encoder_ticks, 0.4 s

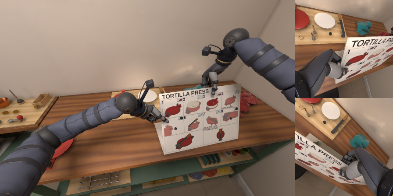R joints 94 47 -73 80 86 -104 20, 555 -298 246, -49 -11 -87, 85 18 -50, 22, tips 15 29 124, 21 65 125, 4 65 126, -12 66 122, -27 68 109. L joints 61 26 -63 116 58 -72 114, 456 -84 156, -25 -79 -56, -86 -8 50, 0, tips 16 -40 124, 17 -54 125, 6 -45 63, -10 -43 56, -22 -42 51. Torso joints 700. Base. Head 0 40. Camera 135 0 561, 76 0 -65, 0 -100 0
3113,2580,1222,2954,3027,869,2280,22,15,29,124,21,65,125,4,65,126,-12,66,122,-27,68,109,2739,2344,1326,3368,2705,1228,3344,0,16,-40,124,17,-54,125,6,-45,63,-10,-43,56,-22,-42,51,700,0,0,2048,2048,2505

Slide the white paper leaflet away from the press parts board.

3113,2580,1222,2953,3027,869,2280,10,15,34,124,21,59,125,4,57,125,-12,58,122,-27,61,109,2739,2343,1325,3367,2705,1228,3343,0,16,-49,121,18,-46,123,6,-45,63,-11,-43,56,-21,-42,51,700,0,0,2048,2047,2506
